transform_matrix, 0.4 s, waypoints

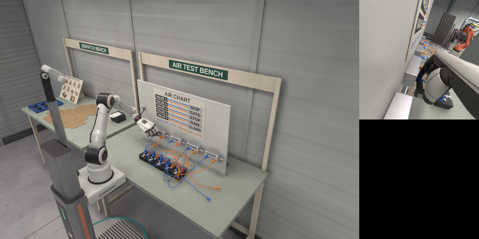R 637 50 981, 32 -23 -92, -10 -97 21, 0, tips 20 50 154, 26 79 157, 9 64 88, -14 62 79, -32 60 72. Base. Camera -578 -1274 2063, 67 58 -46, 65 -76 -2
matrix: 0.944 -0.095 0.316 0.637 -0.021 -0.973 -0.230 0.050 0.329 0.210 -0.920 0.981; gripper: 0.000; thumb: 0.020 0.050 0.154; index: 0.026 0.079 0.157; middle: 0.009 0.064 0.088; ring: -0.014 0.062 0.079; little: -0.032 0.060 0.072
base: 0.000 0.000 0.000

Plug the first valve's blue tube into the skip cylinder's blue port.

matrix: 0.946 -0.094 0.310 0.638 -0.021 -0.973 -0.231 0.050 0.323 0.212 -0.922 0.981; gripper: 0.007; thumb: 0.022 0.043 0.155; index: 0.025 0.087 0.157; middle: 0.009 0.063 0.091; ring: -0.015 0.061 0.081; little: -0.031 0.058 0.074
